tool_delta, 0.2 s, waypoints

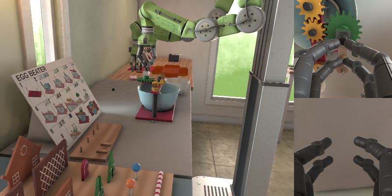R -55 318 1580, 0 100 0, -27 0 -96, 35, tips 18 -26 146, 18 26 147, -18 26 147, -18 -26 147. L 6 229 1271, 0 100 0, -99 0 16, 6, tips 18 9 146, 18 -13 146, -18 -7 147, -18 7 147. Base. Camera 1269, 1 31 95, 100 -3 0

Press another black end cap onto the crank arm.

R500500500500500500499t500500500i500500500m500499500r500500500 L500499505500500500494t500496500i500504501m500504500r500497500 B500500500
